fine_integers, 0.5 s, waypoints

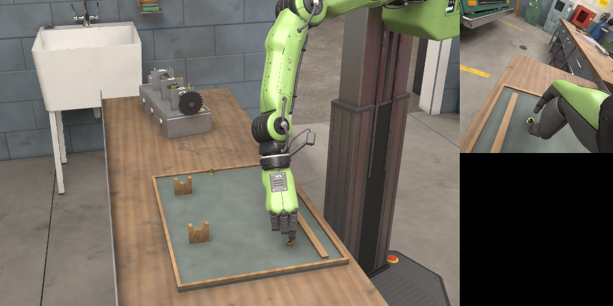R 254 -683 913, -5 21 -98, 79 -59 -16, 12, tips 15 28 124, 16 66 126, 6 43 74, -10 40 66. Base. Camera 974 -1361 1562, -73 53 -43, 59 81 -1
25409,-68303,91263,-26337,-12923,-730,1206,1542,2758,12411,1555,6584,12570,639,4343,7410,-979,4030,6647,0,0,0

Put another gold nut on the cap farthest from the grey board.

25442,-68277,88375,-28644,-12832,-29,1290,1539,2792,12399,1545,6599,12573,624,4382,7381,-976,4046,6616,-8,0,1
